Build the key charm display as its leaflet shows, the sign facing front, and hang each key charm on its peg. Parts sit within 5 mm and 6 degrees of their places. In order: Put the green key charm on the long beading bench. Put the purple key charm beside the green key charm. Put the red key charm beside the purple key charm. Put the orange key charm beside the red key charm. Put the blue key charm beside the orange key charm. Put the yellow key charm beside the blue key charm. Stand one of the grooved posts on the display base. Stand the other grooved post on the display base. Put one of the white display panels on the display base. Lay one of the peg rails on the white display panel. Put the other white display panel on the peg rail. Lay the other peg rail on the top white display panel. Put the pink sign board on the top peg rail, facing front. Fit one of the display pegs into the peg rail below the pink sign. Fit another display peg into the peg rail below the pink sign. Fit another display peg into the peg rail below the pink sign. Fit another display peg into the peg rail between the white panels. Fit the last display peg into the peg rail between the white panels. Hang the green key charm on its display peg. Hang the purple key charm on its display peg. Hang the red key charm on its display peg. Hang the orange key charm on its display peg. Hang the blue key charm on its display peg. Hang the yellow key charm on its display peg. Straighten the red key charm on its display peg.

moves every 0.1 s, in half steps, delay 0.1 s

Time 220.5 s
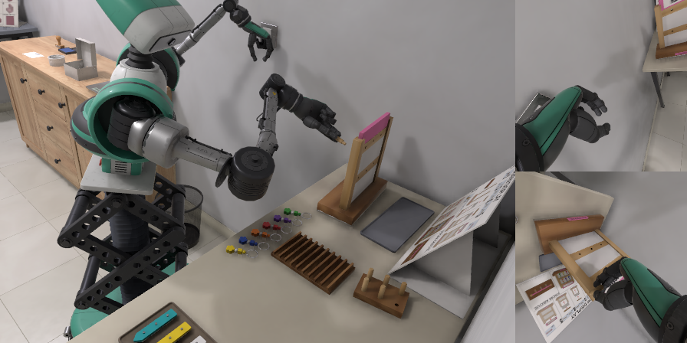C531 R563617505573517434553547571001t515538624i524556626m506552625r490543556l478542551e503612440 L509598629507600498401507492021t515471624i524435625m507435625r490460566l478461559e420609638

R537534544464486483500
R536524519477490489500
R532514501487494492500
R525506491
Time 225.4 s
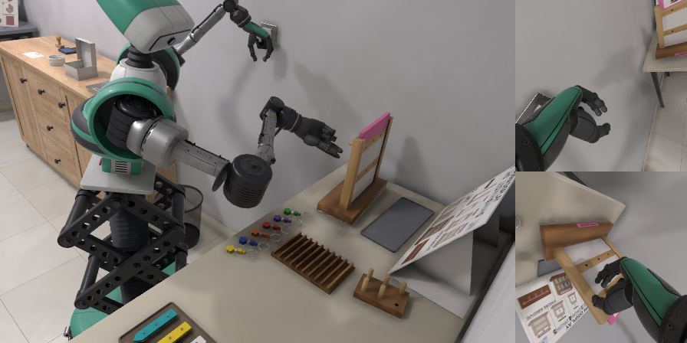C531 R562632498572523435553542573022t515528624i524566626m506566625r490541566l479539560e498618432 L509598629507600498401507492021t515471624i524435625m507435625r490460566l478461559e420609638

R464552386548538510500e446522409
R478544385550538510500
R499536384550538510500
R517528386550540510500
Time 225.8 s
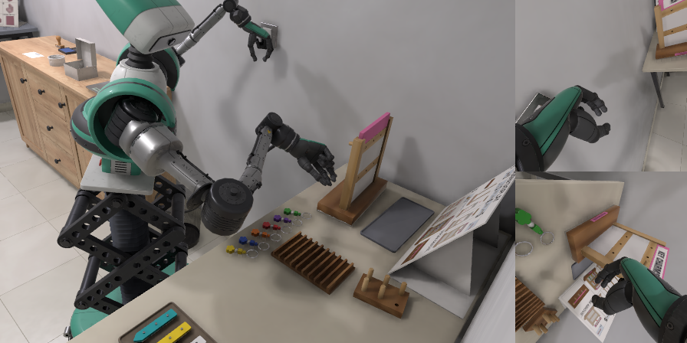C531 R557642475552552432569522569022t515528624i524566626m506566625r490541566l479539560e487621413 L509598629508600498401507492021t515471624i524435625m507435625r490460566l478461559e420609638

R533520384550540510500
R544514385553538511500
R550512383553538511500e455472450
R552512382552538509500e460474459
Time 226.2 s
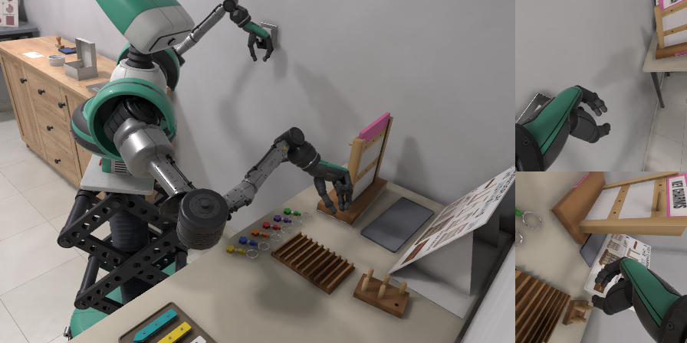C531 R564647452529578445585506553022t515528624i524566626m506566625r490541566l479539560e477618401 L509598629508600498401507492021t515471624i524435625m507435625r490460566l478461559e420609638

R552512382552538509500e468478469
R550514383552538509500e476484479
R550514383552538509500
R548516385549536508500
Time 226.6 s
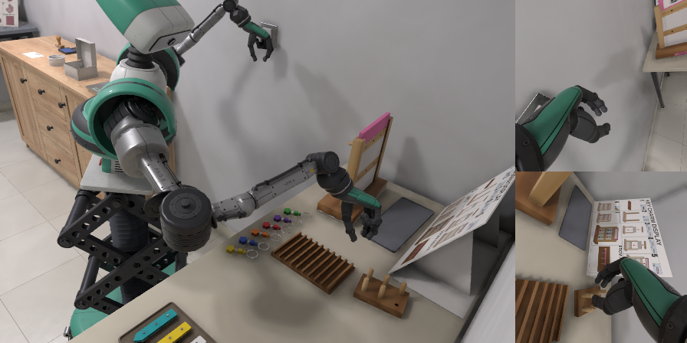C531 R574651430511595472596498529022t515528624i524566626m506566625r490541566l479539560e472614397 L509598629508600498401507492021t515471624i524435625m507435625r490460566l478461559e420609638

R544522395545532507500
R536528411538528506500
R526532436527522505500
R516532456518514502500
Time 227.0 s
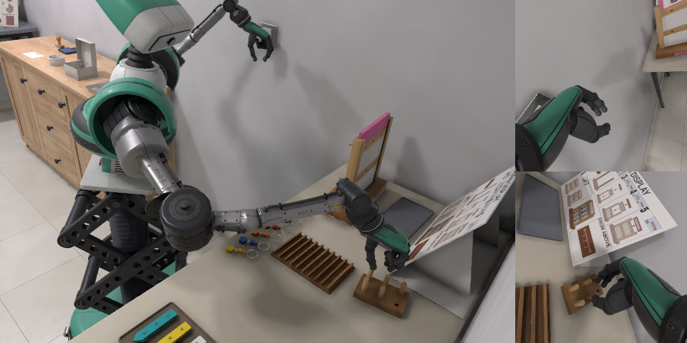C531 R582656412502600498600498508022t515528624i524566626m506566625r490541566l479539560e473616398 L509598629507600498401507492021t515471624i524435625m507435625r490460566l478461559e420609638

R508526480509506501500
R501518491
R500508500
R500504500
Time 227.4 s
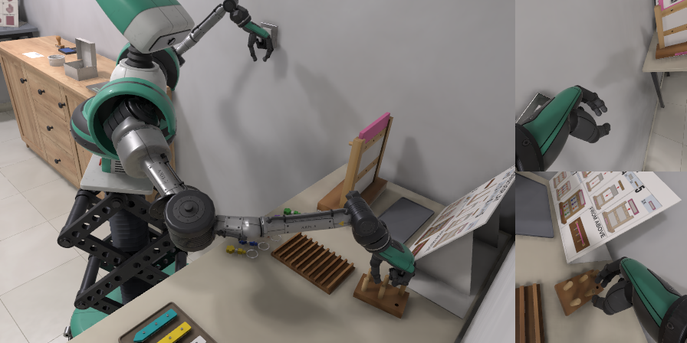C531 R583660410502600502600498506022t515528624i524566626m506566625r490541566l479539560e474617399 L509598629507600498401507492021t515471624i524435625m507435625r490460566l478461559e420609638

hold
hold
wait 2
R501506502498502501500
R499514503
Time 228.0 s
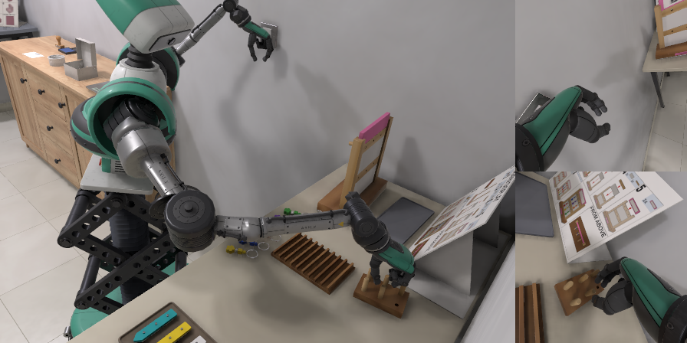C531 R583661410502600501600498505022t515528624i524566626m506566625r490541566l479539560e474617400 L509598629507600498401507492021t515471624i524435625m507435625r490460566l478461559e420609638

R499528504497502503500
R499536503
R501532502
R499522498
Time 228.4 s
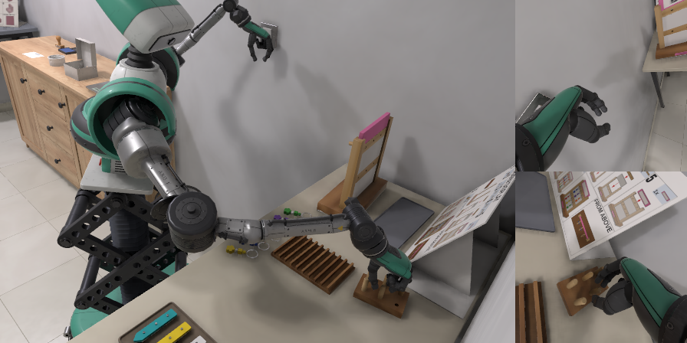C531 R583667410500600500600500504022t515528624i524566626m506566625r490541566l479539560e475619401 L509598629507600498401507492021t515471624i524435625m507435625r490460566l478461559e420609638

hold
hold
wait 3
Rt500505500i500494500m500495500
hold
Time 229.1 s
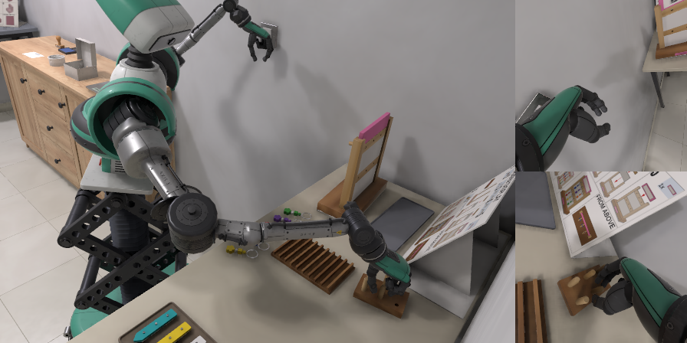C531 R583668410500600500600500504022t515528624i524565626m506565625r490541566l479539560e475620401 L509598629507600498401507492021t515471624i524435625m507435625r490460566l478461559e420609638

Ri500494500m500495500
Rt500504500i500494500m500495500
Rt500504500i500494500m500495500
Rt500504500i499494500m500495500
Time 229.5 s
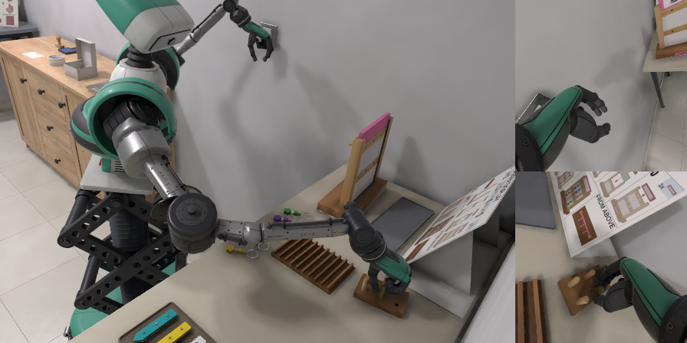C531 R583668410500600500600500504009t515534624i524557626m506559625r490541566l479539560e475620401 L509598629507600498401507492021t515471624i524435625m507435625r490460566l478461559e420609638

Rt500504500i499494499m500495500
Rt500502499i499497499m500499499
Rt501508497i499496498m500497498r500500499l500500499
Rt502514495i499495498m500496497r500500497l501500497
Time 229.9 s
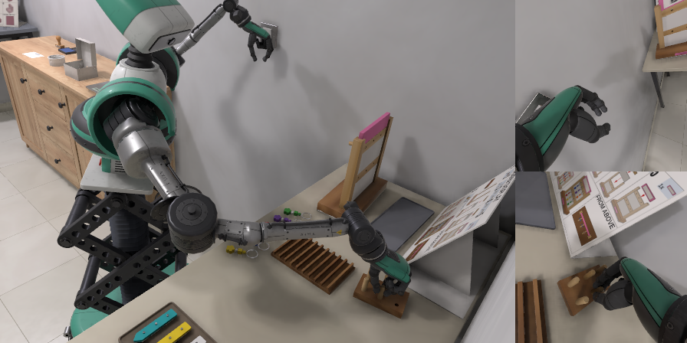C531 R583668410500600500600500504005t515535625i524554626m506556625r490541566l479539560e475619401 L509598629507600498401507492021t515471624i524435625m507435625r490460566l478461559e420609638

Rt502515495i498494497m500494497
Ri498493498m500493497r500500497l501501497
Rr500500497l501500497
R500496500t501512496
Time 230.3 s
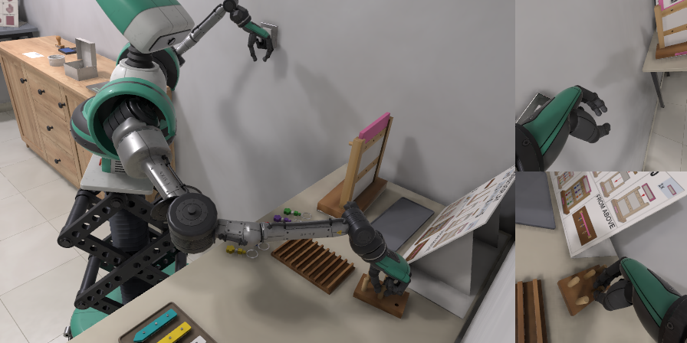C531 R583668410500600500600500504002t515537624i524554626m506556625r490540562l479539556e475620401 L509598629507600498401507492021t515471624i524435625m507435625r490460566l478461559e420609638

R500488500i498493497r500500497l500500498
R499480503
R494468506498498501500r500501497l500500498
R486452514494494502500
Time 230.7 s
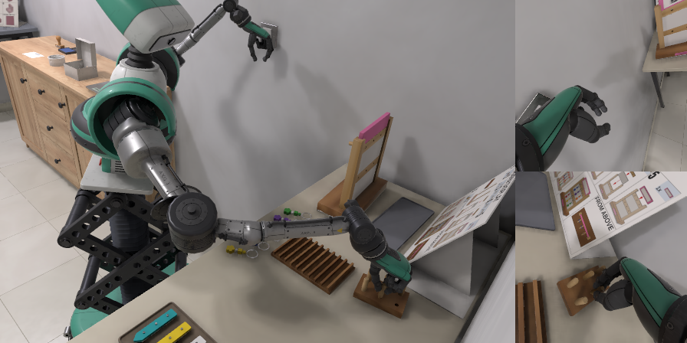C531 R583666410500600500600500504002t515537624i523553626m507556625r490540559l479539554e474618400 L509598629507600498401507492021t515471624i524435625m507435625r490460566l478461559e420609638

R476432523490488501500r500501498l500501498
R465418538484482503500
R453406548480478505500e486462477
R444396558477474506500r500501499l500501499
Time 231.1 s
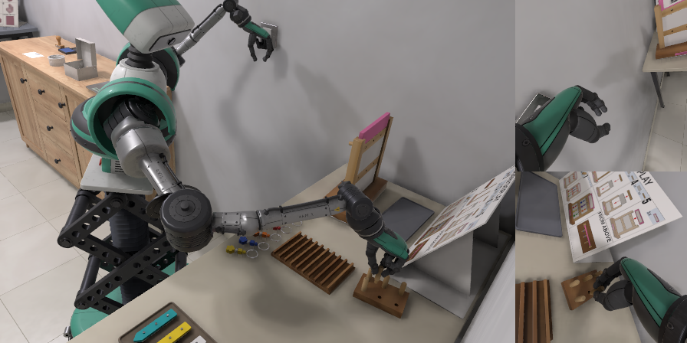C531 R577652416499600491599502514002t515537624i523553626m507556625r490541557l478540552e472613396 L509598629507600498401507492021t515471624i524435625m507435625r490460566l478461559e420609638

R440390564476470504500
R439388568474468505500
R444394571472466506500i499494498r499501499l500501500
R451400579470466504500
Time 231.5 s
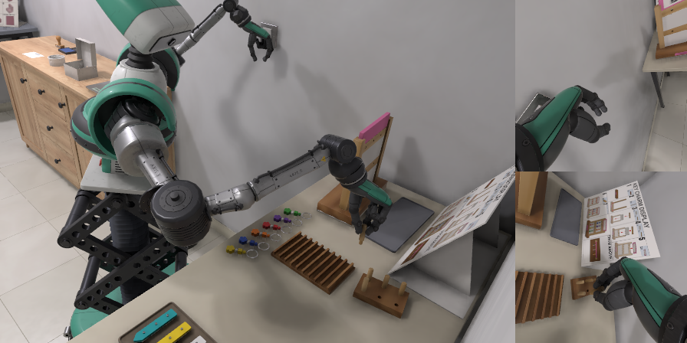C531 R565630428501596473594508533002t515537624i523553626m507556625r490542556l478541551e472607395 L509598629507600498401507492021t515471624i524435625m507435625r490460566l478461559e420609638

R460410591465462504500
R470420602460460501500
R480432611457456498500
R489442618456456495500e573476568
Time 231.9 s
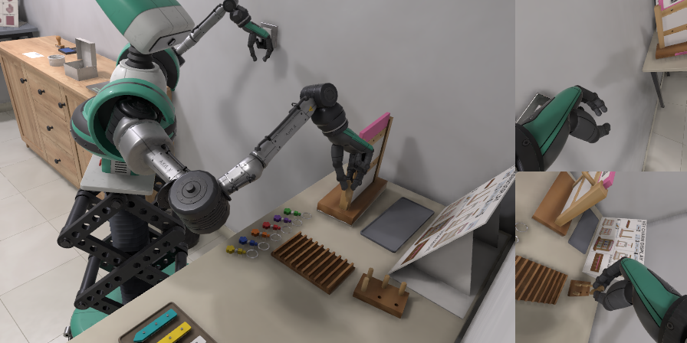C531 R558613445511587451583519553002t515537624i524553626m507556625r490543556l478542551e484605404 L509598629507600498401507492021t515471624i524435625m507435625r490460566l478461559e420609638

R495452623455456493500
R500458625454458489500
R505468628455458486500
R511480628456460484500
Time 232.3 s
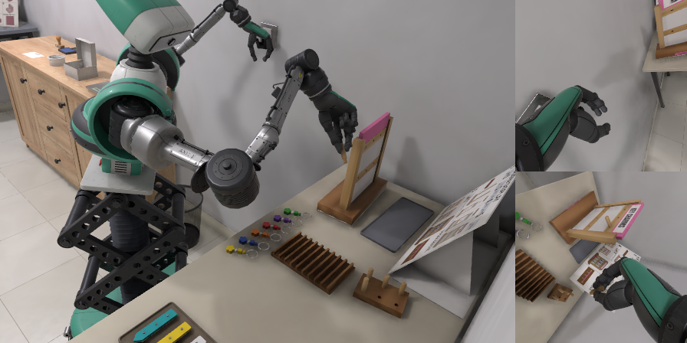C531 R557602469534566433566534567002t515537624i524553626m507556625r490543556l478542551e497599421 L509598629507600498401507492021t515471624i524435625m507435625r490460566l478461559e420609638

R519498625457462481500
R526516620459466481500
R532536614461470480500e526494578
R541558609465472479500e519504576
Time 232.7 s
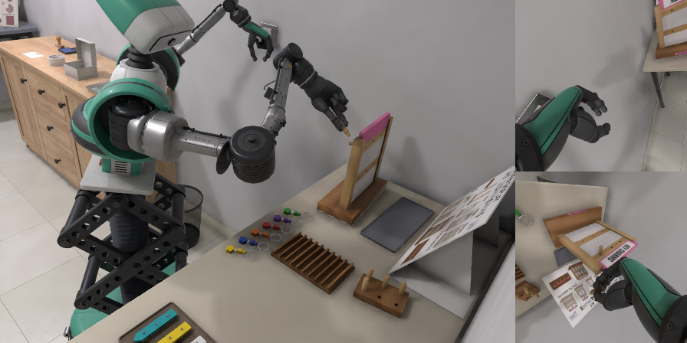C531 R562602494558539428554547569002t515537624i524553626m507556625r490543556l478542551e504596438 L509598629507600498401507492021t515471624i524435625m507435625r490460566l478461559e420609638

R545572603469474477500e513516572
R550580599471476478500e509524573
R549576584474478480500e505524568
R550564563479482482500m499492496
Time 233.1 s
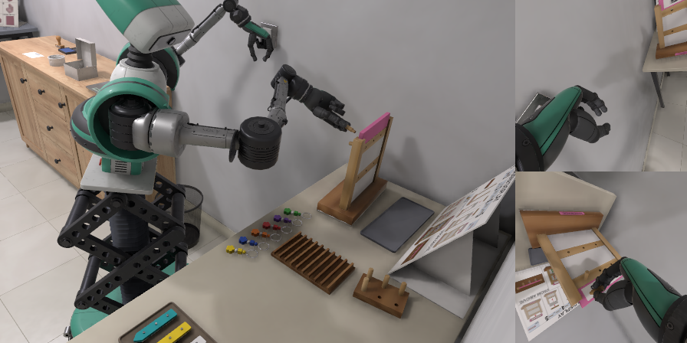C531 R572615516573513433551555566002t515537624i524553626m507556625r490543556l478542551e506600454 L509598629507600498401507492021t515471624i524435625m507435625r490460566l478461559e420609638

R547546536485486486500
R541534513491490493500
R534518499497494497500
R522508490
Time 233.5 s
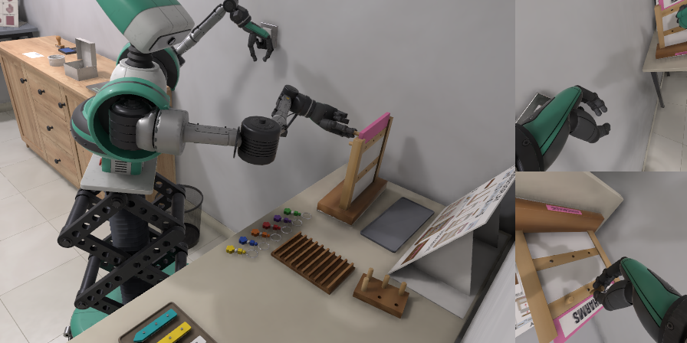C531 R581623523579499438551557564002t515537624i524553626m506556625r490543556l478542551e506602459 L509598629507600498401507492021t515471624i524435625m507435625r490460566l478461559e420609638

R512502492500498500500
R504502494
hold
hold
